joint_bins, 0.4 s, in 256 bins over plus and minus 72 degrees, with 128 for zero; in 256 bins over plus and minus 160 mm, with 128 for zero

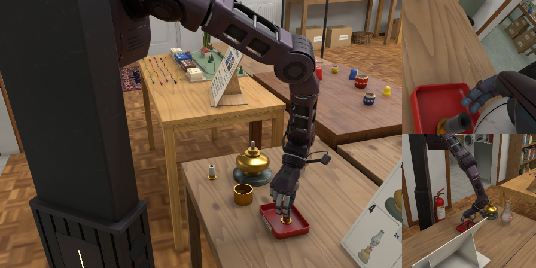R joints 44 53 -117 59 -68 58 8, 212 -403 53, 0 0 -100, -98 20 0, 38, tips 13 14 105, 20 65 106, 5 65 105, -8 34 55, -18 33 49. Torso joints 858. Base. Camera -606 -554 684, 80 40 -44, 42 -90 -5

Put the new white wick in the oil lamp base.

131 139 136 142 144 126 155 122 128 128 128 128 128 128 128 128 128 128 128 128 129 128 129 128 128 128 128
